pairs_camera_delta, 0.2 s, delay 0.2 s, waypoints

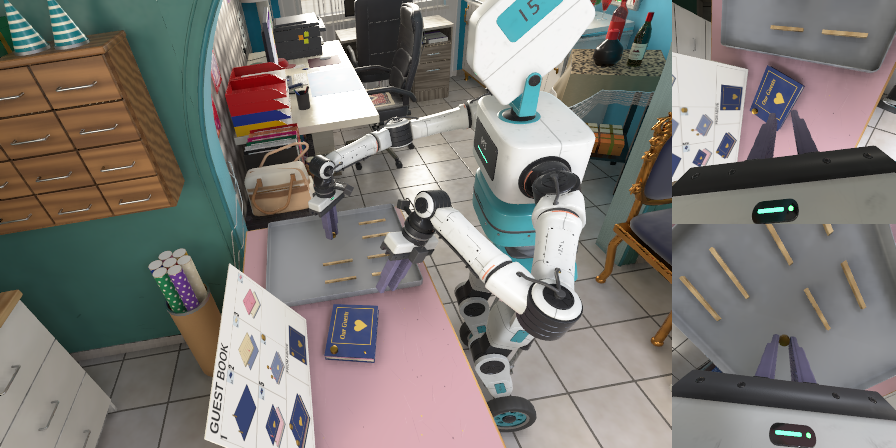R -14 31 1344, 11 78 62, -59 55 -59, 19. L 129 156 1001, -30 77 56, 84 -6 54, 27. Base. Camera 917, -11 -78 -62

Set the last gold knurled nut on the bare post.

R: position x=+0 y=+0 z=+0 rotation rx=+0.0 ry=+0.1 rz=+0.0 grip=-8 | L: position x=+0 y=+0 z=+0 | base forward=-9 left=+0 turn_left=+2.7
